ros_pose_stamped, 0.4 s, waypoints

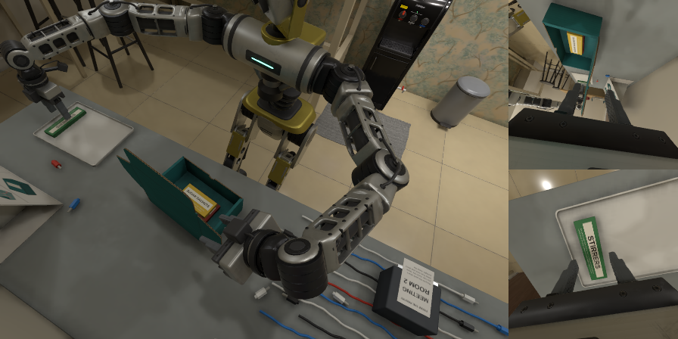R 499 -543 909, 0 0 -100, -15 99 0, 57. L 556 195 1091, -3 -77 -64, 100 -3 -1, 46. Base. Camera 684 328 1579, -49 -26 -83, -57 82 8
right_pose: {position: {x: 0.4995, y: -0.5431, z: 0.9091}, orientation: {x: 0.074, y: -0.997, z: 0.001, w: 0.000}}
right_gripper: {position: 0.0572}
left_pose: {position: {x: 0.5557, y: 0.1954, z: 1.0908}, orientation: {x: 0.649, y: 0.632, z: -0.307, w: 0.291}}
left_gripper: {position: 0.0455}
base: {forward: 0.0000, left: 0.0000, turn_left: 0.000}

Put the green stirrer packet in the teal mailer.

right_pose: {position: {x: 0.4989, y: -0.5434, z: 0.8743}, orientation: {x: 0.073, y: -0.997, z: 0.002, w: 0.001}}
left_pose: {position: {x: 0.5558, y: 0.1952, z: 1.0907}, orientation: {x: 0.649, y: 0.632, z: -0.307, w: 0.291}}
